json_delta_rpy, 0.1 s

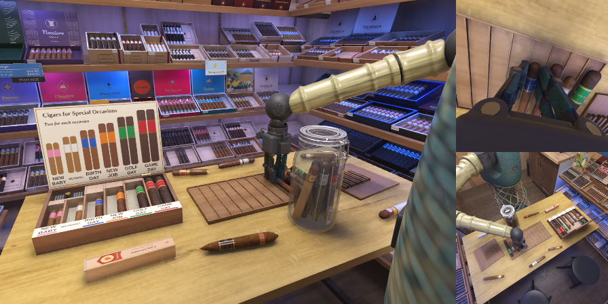R 695 -453 781, 0 0 -100, -29 -96 0, 24. Base. Camera 156 228 1189, 70 -62 -36, -66 -75 1

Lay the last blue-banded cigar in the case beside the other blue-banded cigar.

{"arm": {"grip": 0.15}}
